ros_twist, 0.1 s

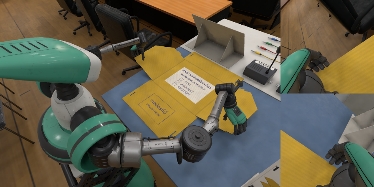R 616 -374 107, 0 6 -100, 1 -100 -6, 61, tips 15 8 125, 21 88 125, 4 80 125, -12 86 122, -28 88 109. L 605 398 104, 1 -6 -100, 1 -100 6, 61, tips 15 -8 125, 21 -84 125, 3 -84 126, -13 -86 122, -26 -84 111. Base. Camera 66 -498 909, 31 57 -76, 80 -59 -12

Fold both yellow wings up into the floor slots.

right_twist: {linear: {x: 0.001, y: -0.074, z: -0.054}, angular: {x: 0.28, y: -0.14, z: 0.01}}
right_gripper: {position: 0.051}
right_thumb: {thumb_x: 0.000, thumb_y: 0.000, thumb_z: 0.000}
right_index: {index_x: 0.000, index_y: -0.026, index_z: 0.003}
right_middle: {middle_x: -0.006, middle_y: 0.010, middle_z: 0.004}
right_ring: {ring_x: 0.000, ring_y: 0.000, ring_z: 0.000}
right_little: {little_x: 0.000, little_y: 0.000, little_z: 0.000}
left_twist: {linear: {x: -0.003, y: 0.078, z: -0.060}, angular: {x: -0.28, y: -0.08, z: 0.00}}
left_gripper: {position: 0.053}
left_thumb: {thumb_x: 0.000, thumb_y: 0.000, thumb_z: 0.000}
left_index: {index_x: 0.000, index_y: 0.000, index_z: 0.000}
left_middle: {middle_x: 0.000, middle_y: 0.000, middle_z: 0.000}
left_ring: {ring_x: 0.000, ring_y: 0.000, ring_z: 0.000}
left_little: {little_x: 0.000, little_y: 0.000, little_z: 0.000}
cmd_vel: {linear: {x: 0.000, y: 0.000}, angular: {z: 0.00}}
